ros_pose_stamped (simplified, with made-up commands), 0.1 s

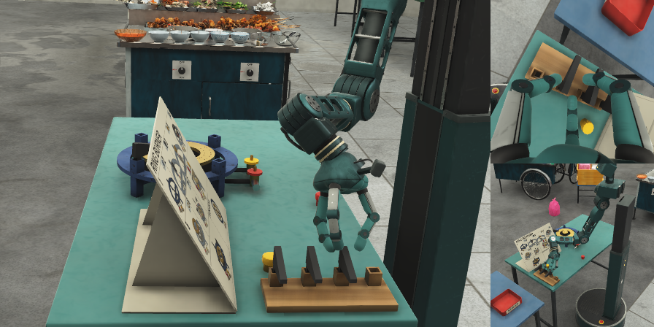R 344 400 98, 10 51 -85, 98 -20 0, 40, tips 0 -28 153, 24 14 152, -25 14 153. Base. Camera 848 1333 614, -30 -89 -34, -95 30 5
pose: {position: {x: 0.3444, y: 0.3995, z: 0.0983}, orientation: {x: -0.745, y: -0.609, z: -0.210, w: 0.171}}
gripper: {position: 0.0403}
thumb: {thumb_x: 0.0000, thumb_y: -0.0285, thumb_z: 0.1528}
index: {index_x: 0.0245, index_y: 0.0141, index_z: 0.1525}
middle: {middle_x: -0.0248, middle_y: 0.0143, middle_z: 0.1526}
base: {forward: 0.0000, left: 0.0000, turn_left: 0.000}

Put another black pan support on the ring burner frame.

pose: {position: {x: 0.3443, y: 0.3996, z: 0.0812}, orientation: {x: -0.746, y: -0.609, z: -0.206, w: 0.172}}
gripper: {position: 0.0404}
index: {index_x: 0.0245, index_y: 0.0144, index_z: 0.1524}
middle: {middle_x: -0.0247, middle_y: 0.0145, middle_z: 0.1525}
base: {forward: -0.0002, left: 0.0000, turn_left: 0.000}
